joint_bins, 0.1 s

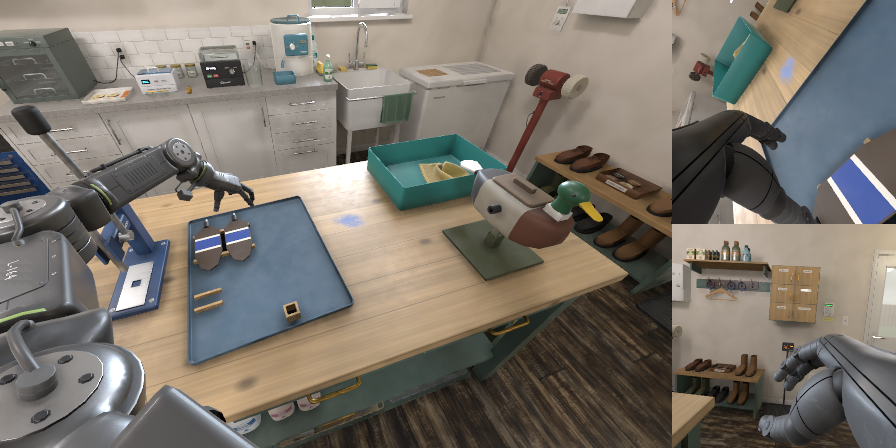R joints -16 36 19 131 -3 -52 82, 487 -412 1079, 79 8 -61, 45 -75 48, 34, tips 12 16 104, 20 62 105, 5 62 105, -8 33 55, -18 32 50. L joints 64 75 -70 61 114 -57 -70, 525 563 1008, 11 18 -98, -75 66 4, 81, tips 13 8 104, 20 -87 105, 5 -87 105, -9 -34 55, -18 -33 50. Torso joints 801. Base. Head 27 42. Camera 127 39 1477, 66 33 -68, 45 -89 0

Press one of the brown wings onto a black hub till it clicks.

128 128 128 128 128 128 128 106 128 128 128 128 128 128 128 128 128 128 128 128 128 128 128 123 126 130 122 134 129 120 255 128 128 128 128 128 128 128 128 128 128 128 128 128 128 128 128 128 128 128 128 128
